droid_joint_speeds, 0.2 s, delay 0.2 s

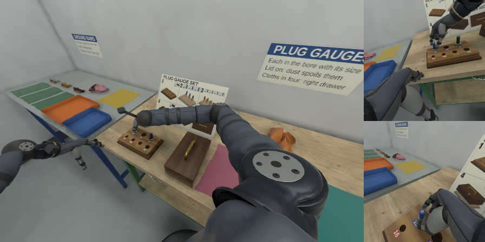R joints 68 43 -79 98 28 -66 115, 666 -184 966, 36 38 -85, 76 -64 4, 18, tips 15 24 124, 15 71 126, 6 43 74, -10 40 66, -22 39 59. L joints 69 24 -70 61 99 -59 -20, 637 48 944, -24 -23 -94, -62 78 -3, 96, tips 15 12 123, 21 -106 124, 4 -106 125, -13 -107 122, -28 -104 102. Torso joints 733. Base. Head -41 41. Camera 113 -56 1452, 56 -50 -66, -66 -75 0

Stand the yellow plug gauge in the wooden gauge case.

[0.19, 0.10, 0.03, 0.15, 0.21, -0.15, -0.09, 0.81, 0.000, 0.000, 0.000, 0.000, 0.000, 0.000, 0.000, 0.000, 0.000, 0.000, 0.000, 0.000, 0.000, 0.000, 0.000, -0.01, 0.00, 0.00, 0.00, 0.00, 0.01, 0.00, 0.00, 0.000, 0.000, 0.000, 0.000, 0.000, 0.000, 0.000, 0.000, 0.000, 0.000, 0.000, 0.000, 0.000, 0.000, 0.000, 0.004, 0.000, 0.000, 0.00, 0.00, 0.00]
